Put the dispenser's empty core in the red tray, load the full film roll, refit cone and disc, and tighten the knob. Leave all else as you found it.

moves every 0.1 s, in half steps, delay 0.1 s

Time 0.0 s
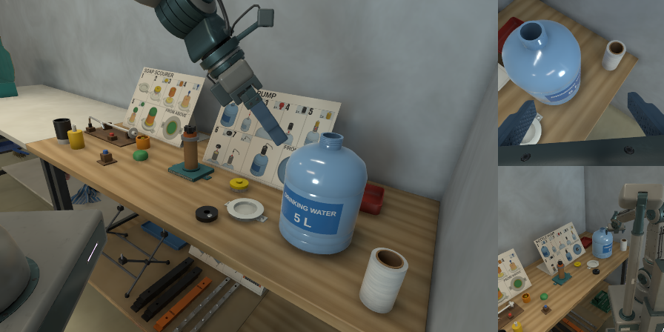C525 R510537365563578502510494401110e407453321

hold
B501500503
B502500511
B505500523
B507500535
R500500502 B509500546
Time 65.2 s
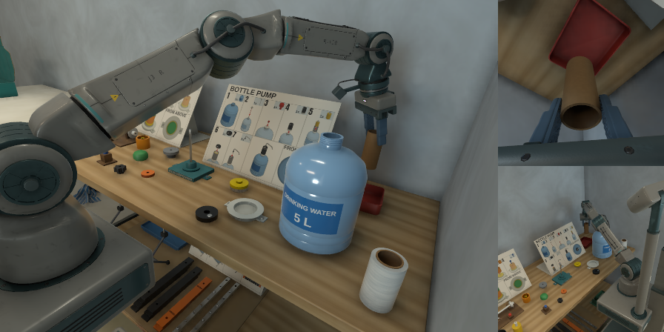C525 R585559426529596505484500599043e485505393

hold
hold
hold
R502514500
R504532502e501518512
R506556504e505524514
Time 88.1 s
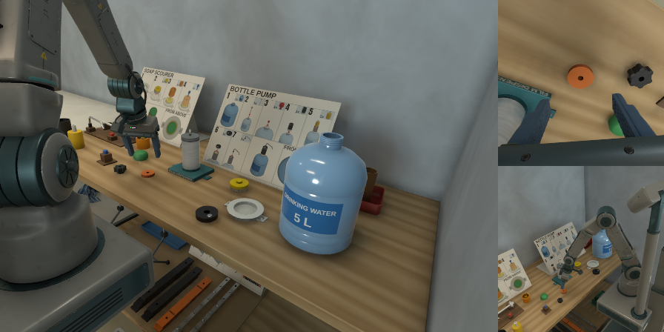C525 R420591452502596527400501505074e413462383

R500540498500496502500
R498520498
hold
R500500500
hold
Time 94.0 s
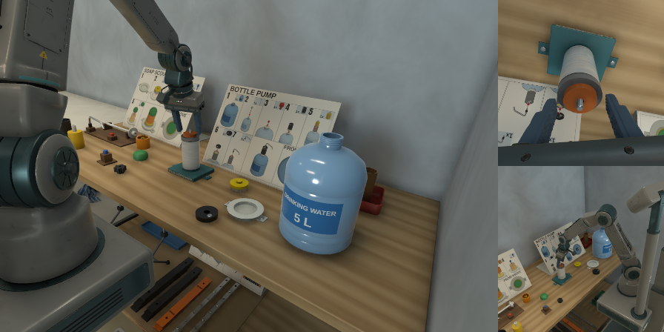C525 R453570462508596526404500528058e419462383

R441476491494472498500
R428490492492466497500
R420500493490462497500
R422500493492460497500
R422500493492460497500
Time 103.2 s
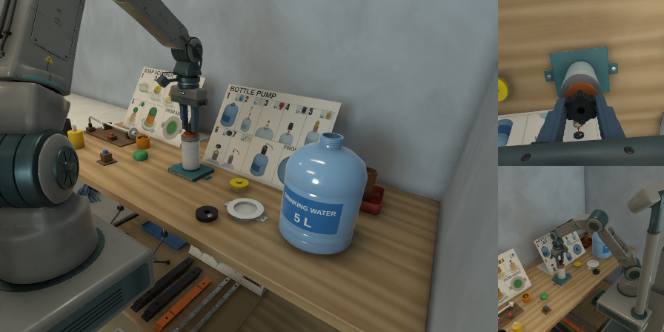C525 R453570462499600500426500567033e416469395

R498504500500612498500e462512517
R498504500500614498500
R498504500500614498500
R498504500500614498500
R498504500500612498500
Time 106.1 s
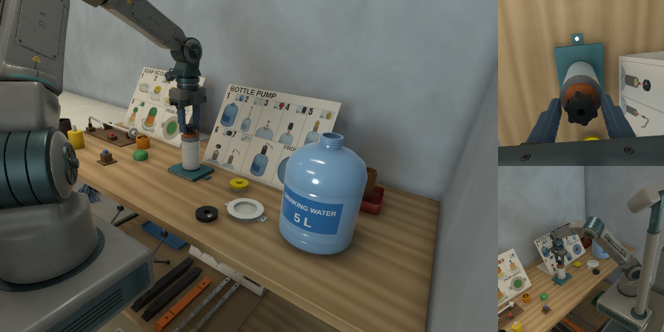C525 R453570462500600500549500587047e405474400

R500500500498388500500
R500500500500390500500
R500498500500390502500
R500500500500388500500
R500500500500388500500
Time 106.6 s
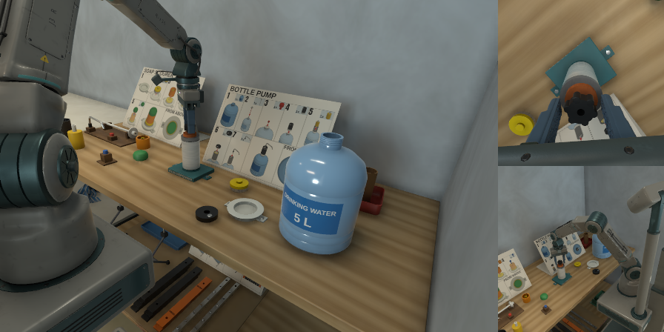C525 R453570462500600500452500588047e413470396

R500500500498388500500
R500500500498390500500e523494494
R500500500500390500500
R500500500500388502500
R500500500500388500500
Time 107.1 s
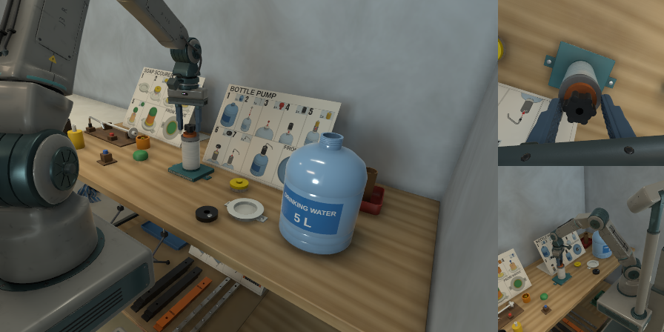C525 R453570462500600500400500507047e420468394

R500500500500388500500
R500498498500388500500e519498494
R502498498498388500500
R500500500498390500500
R500500500500390500500
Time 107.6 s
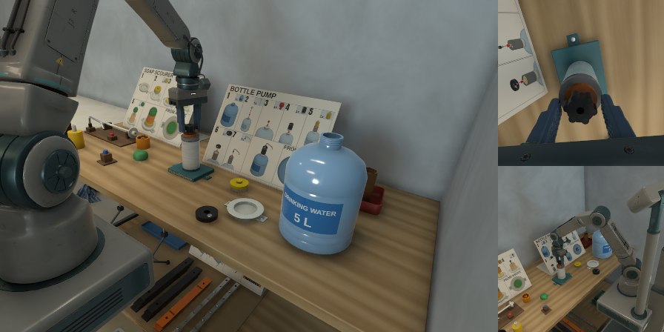C525 R453570462500600500441500419047e426467391

R500500500500388500500
R500500500500388500500
R500500500500388502500
R500498500500392502500
R500500500500424500500
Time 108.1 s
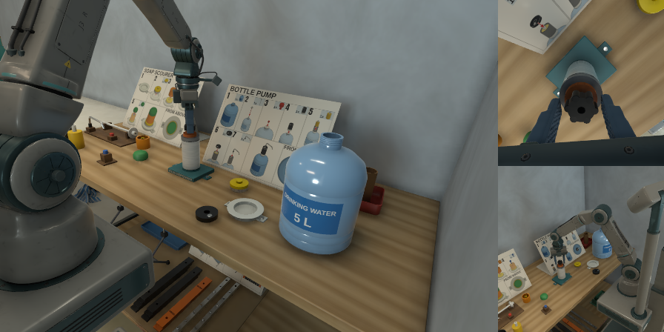C525 R453570462500600500537500407047e433467389

hold
R500500500500494500500
hold
R500500500500500500460
R500500500500500500460
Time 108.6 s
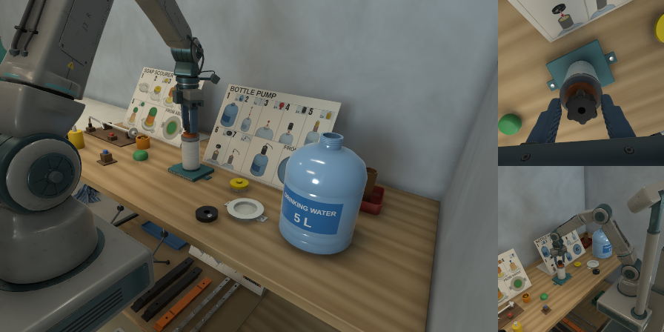C525 R453570462500600500558500418046e435467389

R500500500500500500466
hold
R498500500500504500500
R498500500500536500500e486500503
R498500500500578500500
R498500500500606500500
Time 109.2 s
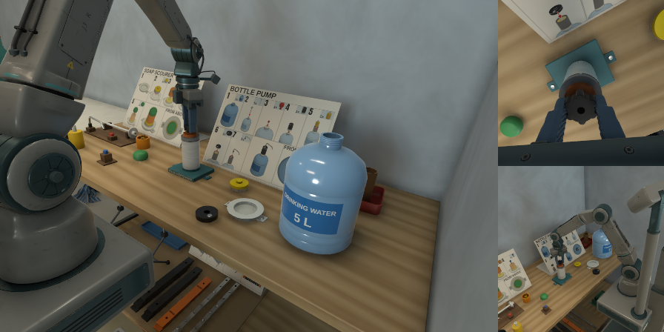C525 R453570462500600500550500413033e434467389

R500500500502612500500
R500500500500612500500
R500500500500612500500
R500500500502612498500e471500508
R498500500500612498500
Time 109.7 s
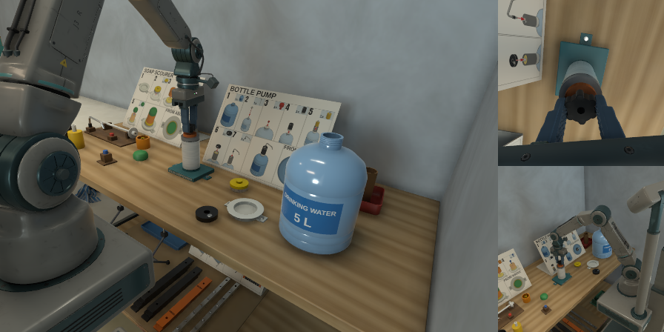C525 R453570462500600500456500410033e429467391

R498500500500612498500
R498500500500612498500
R498500500500612498500
R498500500500612498500
R498500500500610498500e467504511
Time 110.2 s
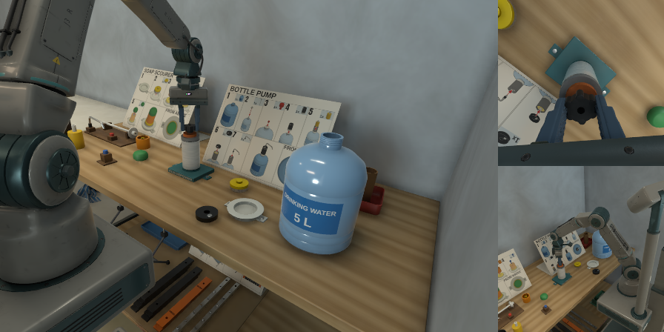C525 R453570462499600500401499490033e422468393

R498500500500610498500
R498500500500612498500
R498498500500612498500
R498498500500612498500
R498498500500612498500e465512513
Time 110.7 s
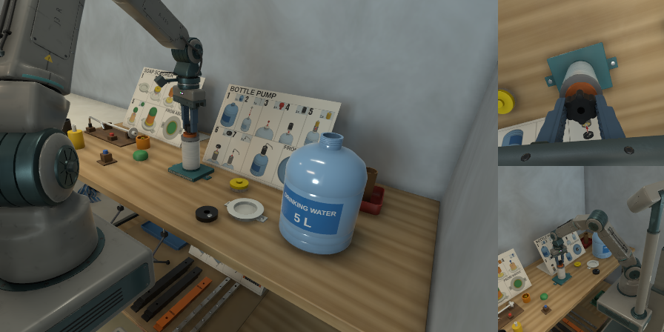C525 R454570462499600500438499578033e415469396

R498498500500612498500
R498498500500610498500
R498498500500610500500
R498498500500612500500
R498498500500612498500e458522519
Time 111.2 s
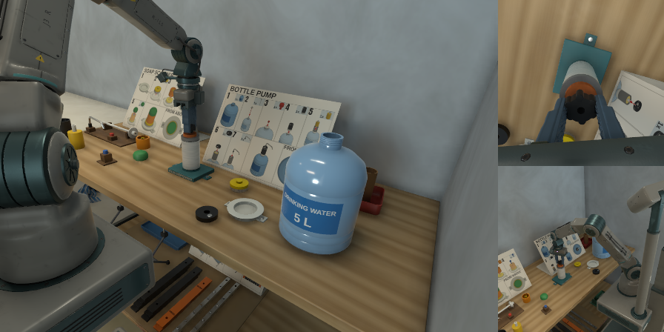C525 R454570462500600500533500595033e407472399

R498498500500612500500
R498498500500612500500
R498498502500608498500
R498498502500574500500
R498498502500532500500
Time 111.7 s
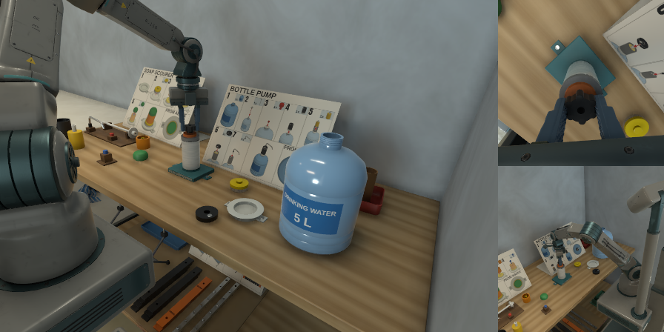C525 R454570462500600500597500523033e398478403

hold
R498498502500500500500
R500500500500500500500
hold
hold
hold
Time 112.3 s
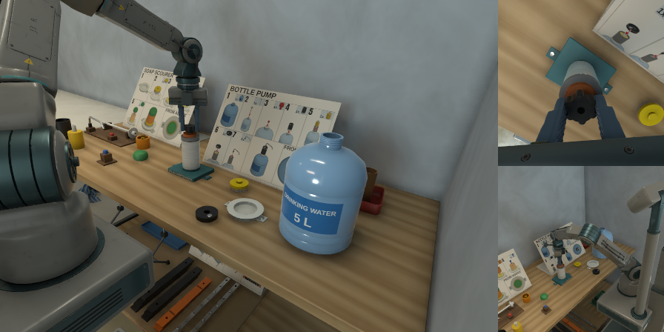C525 R454570462500600500600500508033e397479404

R500500500500498500514
hold
R500500500500500500500
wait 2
R500500500500472500500
R498498500500428500500
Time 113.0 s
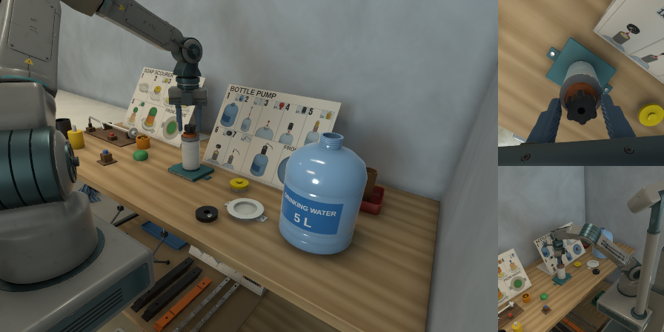C525 R453570462500600500600500509047e397479404

R498496500500398500500
R500498500500388500500
R500500500500388500500
R500500500500390500500e529484486
R500500500498390500500
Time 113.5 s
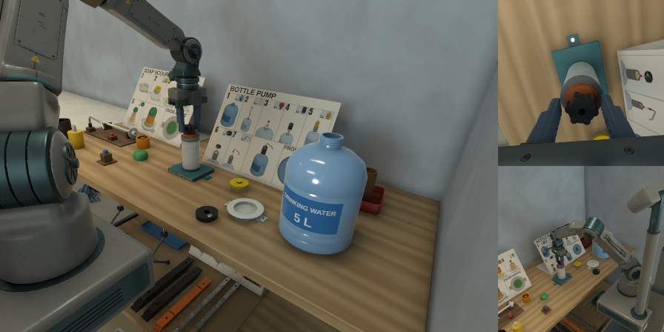C525 R453570462500600500560500580047e405473400

R500500500498388500500
R502500500500388500500
R502498498500388502500
R500500500500388500500
R500500500500388500500
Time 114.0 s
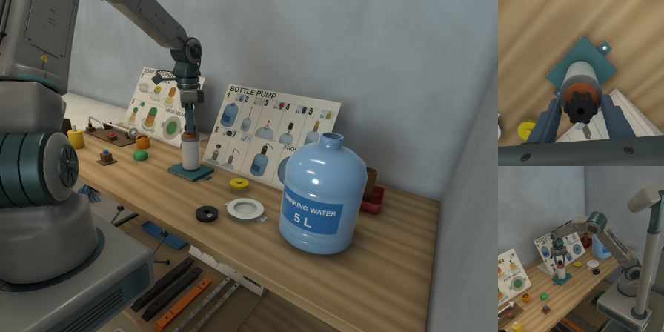C525 R453570462500600500465500594047e413470396

R498500500498390500500e523494492
R500500500498390500500
R500500500500388500500
R502500498500388502500
R500500500500388502500
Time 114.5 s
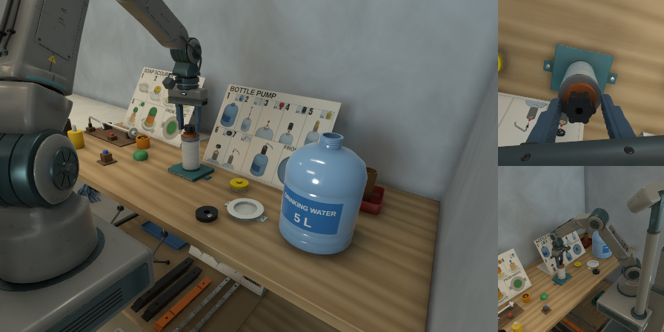C525 R453570462500600500402500520047e420468393

R500500502500388500500e519498494
R500498500500390500500
R498500498500390500500
R500500500500388500500
R500500500500388500500
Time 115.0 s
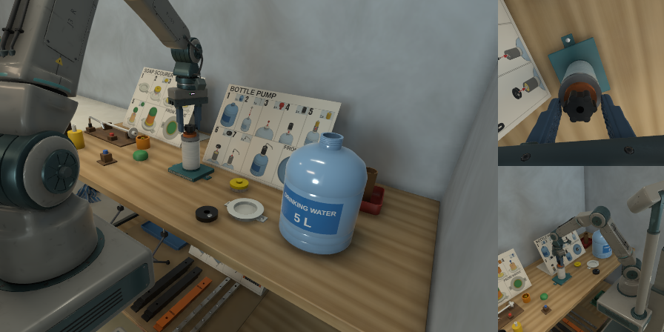C525 R453570462500600500430500428047e427467391

R500500500500388500500
R502500500500388500500
R500500500500388500500
R500500500500390500500e516500495
R500500498500418500500
